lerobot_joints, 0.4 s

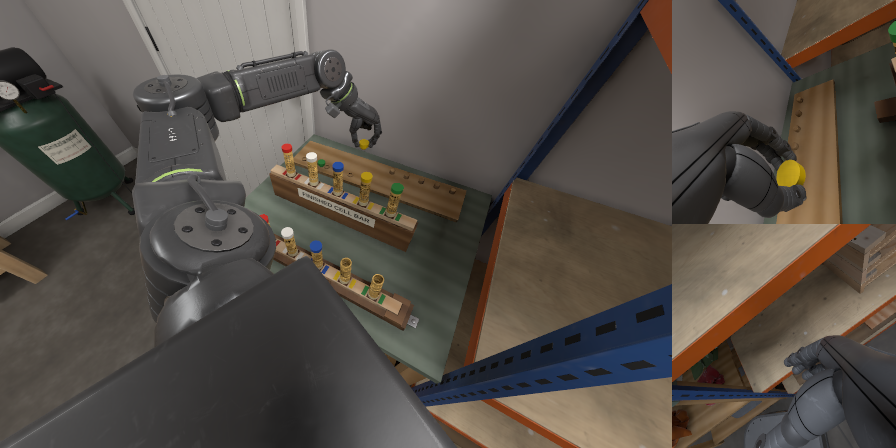R joints 111 126 -132 125 -76 56 -141, 264 -329 105, -14 87 -48, 76 -21 -62, 81, tips 13 -10 103, 18 89 104, 3 90 105, -11 90 102, -24 88 86. L joints 66 85 -68 87 107 -56 -34, 497 478 191, 1 1 -100, -87 49 0, 21, tips 13 -22 104, 20 -56 105, 5 -56 105, -8 -35 48, -18 -34 43. Torso joints 791. Base. Head 53 53. Camera 96 60 594, 36 49 -80, 80 -60 0
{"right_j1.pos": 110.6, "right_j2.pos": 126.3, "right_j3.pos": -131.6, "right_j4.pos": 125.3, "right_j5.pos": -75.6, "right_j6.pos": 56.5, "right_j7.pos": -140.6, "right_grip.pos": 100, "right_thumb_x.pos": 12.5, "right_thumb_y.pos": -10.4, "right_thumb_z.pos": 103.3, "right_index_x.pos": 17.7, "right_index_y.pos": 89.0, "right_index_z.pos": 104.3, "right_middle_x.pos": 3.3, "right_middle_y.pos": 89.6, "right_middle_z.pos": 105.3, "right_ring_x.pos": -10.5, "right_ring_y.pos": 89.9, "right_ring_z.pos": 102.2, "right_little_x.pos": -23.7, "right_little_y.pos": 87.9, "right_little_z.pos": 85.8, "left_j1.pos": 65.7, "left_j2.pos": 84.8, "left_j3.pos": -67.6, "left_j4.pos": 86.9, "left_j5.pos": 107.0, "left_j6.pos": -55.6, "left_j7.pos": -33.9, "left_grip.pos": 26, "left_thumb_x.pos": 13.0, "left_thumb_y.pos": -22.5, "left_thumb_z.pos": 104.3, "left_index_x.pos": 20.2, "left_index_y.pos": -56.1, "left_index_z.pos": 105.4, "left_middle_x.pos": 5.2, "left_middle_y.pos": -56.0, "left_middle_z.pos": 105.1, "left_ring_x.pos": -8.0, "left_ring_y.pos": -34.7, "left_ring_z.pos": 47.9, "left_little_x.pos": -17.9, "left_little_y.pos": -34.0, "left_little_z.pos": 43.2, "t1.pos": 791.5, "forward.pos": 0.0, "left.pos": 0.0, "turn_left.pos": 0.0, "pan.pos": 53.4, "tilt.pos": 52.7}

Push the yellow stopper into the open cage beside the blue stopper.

{"right_j1.pos": 110.5, "right_j2.pos": 126.3, "right_j3.pos": -131.6, "right_j4.pos": 125.3, "right_j5.pos": -75.6, "right_j6.pos": 56.4, "right_j7.pos": -140.6, "right_grip.pos": 100, "right_thumb_x.pos": 12.5, "right_thumb_y.pos": -10.3, "right_thumb_z.pos": 103.3, "right_index_x.pos": 17.8, "right_index_y.pos": 89.0, "right_index_z.pos": 104.3, "right_middle_x.pos": 3.3, "right_middle_y.pos": 89.6, "right_middle_z.pos": 105.3, "right_ring_x.pos": -10.6, "right_ring_y.pos": 89.9, "right_ring_z.pos": 102.2, "right_little_x.pos": -23.7, "right_little_y.pos": 87.8, "right_little_z.pos": 85.8, "left_j1.pos": 67.1, "left_j2.pos": 94.0, "left_j3.pos": -64.4, "left_j4.pos": 104.7, "left_j5.pos": 116.1, "left_j6.pos": -63.3, "left_j7.pos": -42.6, "left_grip.pos": 8, "left_thumb_x.pos": 13.9, "left_thumb_y.pos": -32.2, "left_thumb_z.pos": 102.0, "left_index_x.pos": 19.4, "left_index_y.pos": -51.2, "left_index_z.pos": 104.3, "left_middle_x.pos": 5.1, "left_middle_y.pos": -52.2, "left_middle_z.pos": 103.9, "left_ring_x.pos": -8.9, "left_ring_y.pos": -35.5, "left_ring_z.pos": 47.1, "left_little_x.pos": -17.8, "left_little_y.pos": -34.8, "left_little_z.pos": 42.4, "t1.pos": 791.5, "forward.pos": 0.0, "left.pos": 0.1, "turn_left.pos": 0.0, "pan.pos": 53.4, "tilt.pos": 52.7}
